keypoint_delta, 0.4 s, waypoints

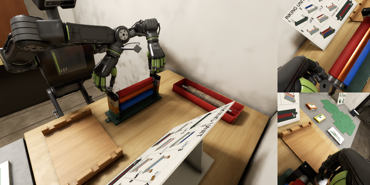R -119 338 481, 0 100 0, -58 0 -81, 21, tips 10 30 123, 22 68 126, 3 63 124, -13 60 121, -27 62 109. L 81 334 660, 0 100 1, -29 -1 96, 36, tips 15 -21 125, 21 -72 125, 4 -72 125, -13 -73 122, -27 -75 109. Base. Camera 1321, 2 60 80, 100 -3 0

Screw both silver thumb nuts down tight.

R501500497511501514492501488t504491500i499505499m500509500r500510500l500511500 L500500499t500500500i500500500m500500500r500501500 B500500500
